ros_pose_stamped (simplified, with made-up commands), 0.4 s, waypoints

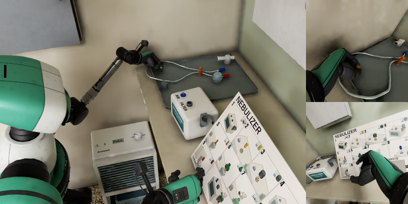R 500 -100 143, 26 81 -52, 96 -19 20, 28, tips 15 17 125, 15 76 125, 6 44 74, -10 40 66, -21 39 60. L 539 622 24, 63 -20 -75, -29 -96 1, 1, tips 15 -35 124, 18 -58 126, 6 -44 69, -10 -40 61, -21 -39 55. Base. Camera 363 -643 867, 8 77 -64, 99 -15 -7
right_pose: {position: {x: 0.4998, y: -0.1001, z: 0.1433}, orientation: {x: -0.640, y: -0.591, z: -0.428, w: 0.241}}
right_gripper: {position: 0.0283}
right_thumb: {thumb_x: 0.0150, thumb_y: 0.0167, thumb_z: 0.1246}
right_index: {index_x: 0.0152, index_y: 0.0763, index_z: 0.1253}
right_middle: {middle_x: 0.0060, middle_y: 0.0438, middle_z: 0.0744}
right_ring: {ring_x: -0.0100, ring_y: 0.0401, ring_z: 0.0663}
right_little: {little_x: -0.0212, little_y: 0.0390, little_z: 0.0598}
left_pose: {position: {x: 0.5391, y: 0.6222, z: 0.0245}, orientation: {x: 0.925, y: -0.138, z: 0.351, w: 0.056}}
left_gripper: {position: 0.0006}
left_thumb: {thumb_x: 0.0151, thumb_y: -0.0351, thumb_z: 0.1240}
left_index: {index_x: 0.0175, index_y: -0.0578, index_z: 0.1255}
left_middle: {middle_x: 0.0062, middle_y: -0.0437, middle_z: 0.0692}
left_ring: {ring_x: -0.0096, ring_y: -0.0399, ring_z: 0.0608}
left_little: {little_x: -0.0209, little_y: -0.0394, little_z: 0.0549}
base: {forward: 0.0000, left: 0.0000, turn_left: 0.000}

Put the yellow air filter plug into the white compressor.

right_gripper: {position: 0.0287}
right_thumb: {thumb_x: 0.0150, thumb_y: 0.0165, thumb_z: 0.1246}
right_index: {index_x: 0.0150, index_y: 0.0764, index_z: 0.1253}
right_middle: {middle_x: 0.0060, middle_y: 0.0439, middle_z: 0.0745}
right_ring: {ring_x: -0.0101, ring_y: 0.0401, ring_z: 0.0664}
right_little: {little_x: -0.0205, little_y: 0.0391, little_z: 0.0599}
left_pose: {position: {x: 0.5393, y: 0.6169, z: 0.0423}, orientation: {x: 0.925, y: -0.138, z: 0.351, w: 0.056}}
left_gripper: {position: 0.0000}
left_thumb: {thumb_x: 0.0169, thumb_y: -0.0495, thumb_z: 0.1188}
left_index: {index_x: 0.0189, index_y: -0.0434, index_z: 0.1199}
left_middle: {middle_x: 0.0062, middle_y: -0.0437, middle_z: 0.0657}
left_ring: {ring_x: -0.0097, ring_y: -0.0405, ring_z: 0.0581}
left_little: {little_x: -0.0212, little_y: -0.0407, little_z: 0.0520}
